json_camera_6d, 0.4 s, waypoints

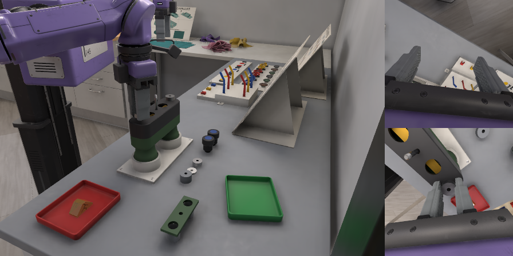R -121 -38 630, -2 89 46, 58 38 -72, 24. L -102 -331 980, -2 89 46, 10 -45 89, 94. Base. Camera 1269, 2 -89 -46
{"right": {"position": [-0.121, -0.038, 0.630], "rotation": [0.812, -0.252, 0.527, 0.584, 0.381, -0.717], "gripper": 0.024}, "left": {"position": [-0.102, -0.331, 0.980], "rotation": [-0.995, -0.059, 0.082, 0.100, -0.453, 0.886], "gripper": 0.094}, "base": [0.000, 0.000, 0.000]}

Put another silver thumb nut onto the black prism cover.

{"right": {"position": [-0.122, -0.034, 0.633], "rotation": [0.972, -0.097, 0.216, 0.237, 0.444, -0.864], "gripper": 0.019}, "left": {"position": [-0.102, -0.330, 0.980], "rotation": [-0.995, -0.059, 0.082, 0.100, -0.453, 0.886], "gripper": 0.094}, "base": [0.000, 0.000, 0.000]}
